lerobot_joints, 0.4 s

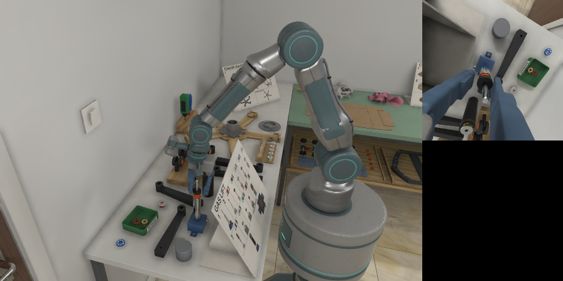R joints 1 20 121 -2 32 100, 507 -13 183, 12 -2 -99, 98 -16 12, 36. Torso joints 164. Base. Camera 446 853 908, 0 -86 -52, -100 -1 1
{"j1.pos": 1.0, "j2.pos": 20.4, "j3.pos": 120.5, "j4.pos": -2.0, "j5.pos": 32.3, "j6.pos": 99.7, "grip.pos": 40, "t1.pos": 164.4, "forward.pos": 0.0, "left.pos": 0.0, "turn_left.pos": 0.0}

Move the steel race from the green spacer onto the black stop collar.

{"j1.pos": 1.1, "j2.pos": 17.5, "j3.pos": 118.8, "j4.pos": -1.7, "j5.pos": 36.8, "j6.pos": 99.3, "grip.pos": 40, "t1.pos": 164.4, "forward.pos": -0.2, "left.pos": 0.0, "turn_left.pos": 0.0}
